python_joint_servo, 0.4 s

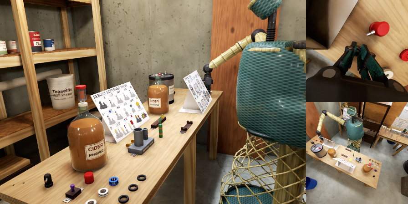R joints 136 56 15 101 -68 -54 -17, 685 -526 39, -1 0 -100, 64 -77 -1, 14. Torso joints 562. Base. Camera -308 1374 564, 64 -72 -27, -76 -65 -4
arm.servo_j([2.368, 0.969, 0.268, 1.768, -1.194, -0.950, -0.303])
arm.gripper.move(0.014)
torso.move(0.562)
base.move(0.000, 0.000, 0.000)

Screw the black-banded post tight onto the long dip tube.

arm.servo_j([2.379, 0.969, 0.265, 1.772, -1.190, -0.957, -0.304])
arm.gripper.move(0.009)
